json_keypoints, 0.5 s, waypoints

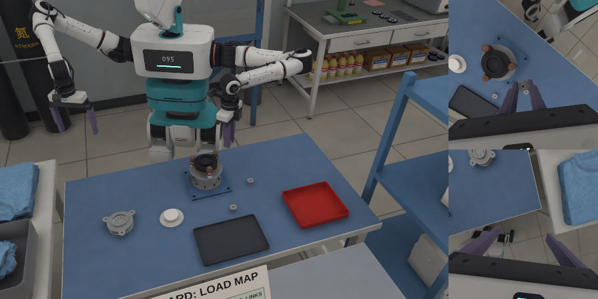R 395 -321 226, 0 0 -100, 0 -100 0, 128. L 340 271 179, 1 -1 -100, -94 34 -1, 27. Base. Camera 1463 395 1068, -77 -10 -63, -12 99 0
{"right": {"points": [394.7, -321.0, 346.4, 394.7, -246.8, 226.5, 394.7, -394.8, 226.3]}, "left": {"points": [339.4, 272.1, 299.3, 318.3, 279.0, 179.1, 362.2, 263.2, 179.6]}, "base": [0.0, 0.0, 0.000]}

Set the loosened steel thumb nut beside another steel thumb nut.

{"right": {"points": [394.7, -321.2, 346.2, 394.7, -247.1, 226.2, 394.7, -395.1, 226.2]}, "left": {"points": [325.6, 335.6, 223.4, 320.2, 344.0, 103.4, 330.9, 326.8, 103.5]}}
